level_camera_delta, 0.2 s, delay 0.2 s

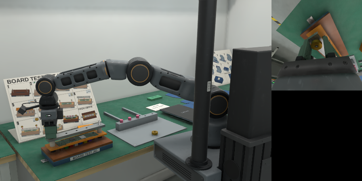R -325 415 975, 0 100 0, -22 0 98, 36. Base. Camera 1322, 0 25 97, 100 1 0

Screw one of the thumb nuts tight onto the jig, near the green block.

R500500500501398501500 B500500500
